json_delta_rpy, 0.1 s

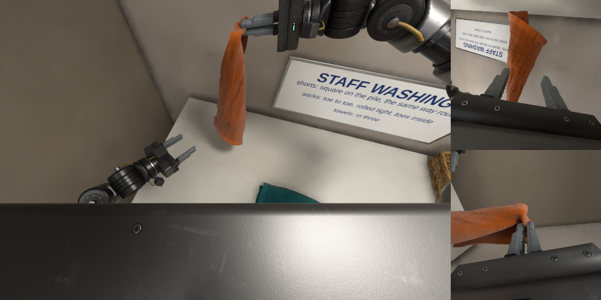R 565 -51 581, 17 96 -22, 4 22 97, 7. L 403 137 296, 71 -67 -22, 69 73 0, 60. Base. Head 0 63. Camera 114 0 817, 45 0 -89, 0 -100 0

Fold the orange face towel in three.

{}
